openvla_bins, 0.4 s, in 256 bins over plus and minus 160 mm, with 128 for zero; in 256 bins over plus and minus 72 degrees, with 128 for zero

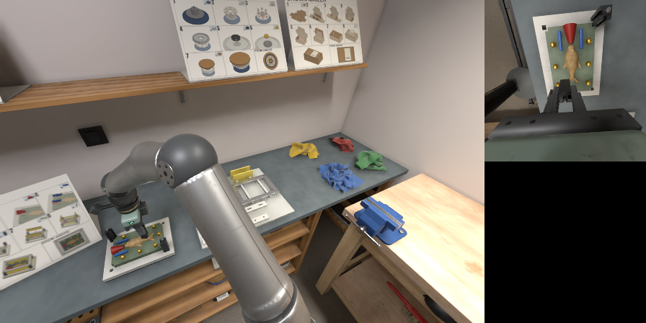R -365 243 689, 0 80 60, -41 -54 73, 21. Base. Camera 1604, 0 -80 -60

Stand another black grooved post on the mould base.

67 166 87 128 128 128 0 128 128 128
